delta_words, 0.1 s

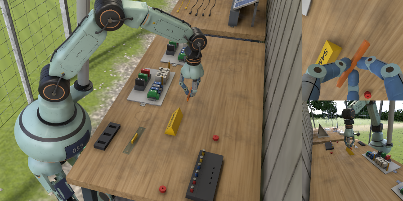R 170 818 1145, 0 100 1, 95 1 -30, 10, tips 0 -11 148, 12 8 147, -11 8 146. Base. Camera 935, 0 60 80, 100 0 0

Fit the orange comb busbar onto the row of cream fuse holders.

R left 17 up 7 away 58 tipaway 1 close 10t500513493i494491496m505492496 B500500500
